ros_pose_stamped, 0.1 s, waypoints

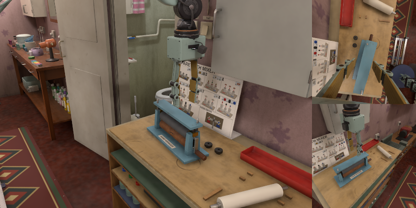R 809 -441 226, 1 -1 -100, -100 4 -1, 72. Base. Camera 151 -1112 591, 56 73 -38, 79 -61 0
pose: {position: {x: 0.8091, y: -0.4410, z: 0.2259}, orientation: {x: 0.692, y: -0.722, z: 0.007, w: 0.001}}
gripper: {position: 0.0716}
base: {forward: 0.0000, left: 0.0000, turn_left: 0.000}

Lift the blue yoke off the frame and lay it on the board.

pose: {position: {x: 0.8037, y: -0.3968, z: 0.1977}, orientation: {x: 0.652, y: -0.758, z: 0.002, w: -0.001}}
gripper: {position: 0.0707}
base: {forward: 0.0000, left: -0.0001, turn_left: 0.000}
